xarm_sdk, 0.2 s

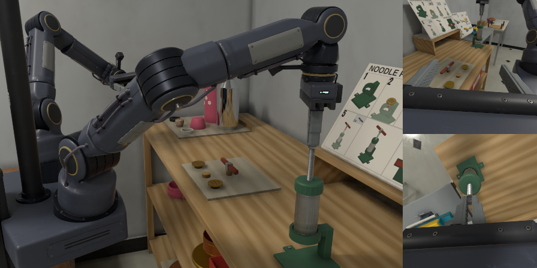R 387 -581 300, 0 0 -100, 66 75 0, 7. L 428 215 285, 7 -99 -13, -100 -6 -5, 110. Base. Camera -262 -1044 546, 59 75 -30, 79 -61 0
right.set_servo_cartesian([387.0, -580.9, 299.8, -180.0, 0.2, 138.9])
right.set_gripper_position(57)
left.set_servo_cartesian([428.2, 214.6, 285.4, -156.8, -82.1, -109.4])
left.set_gripper_position(850)
base.move(0.0, 0.0, 0.0)

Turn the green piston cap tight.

right.set_servo_cartesian([386.3, -581.6, 300.0, -179.9, 0.1, 133.1])
right.set_gripper_position(0)
left.set_servo_cartesian([428.0, 214.2, 285.5, -156.3, -82.1, -109.8])
base.move(0.0, -0.1, 0.0)
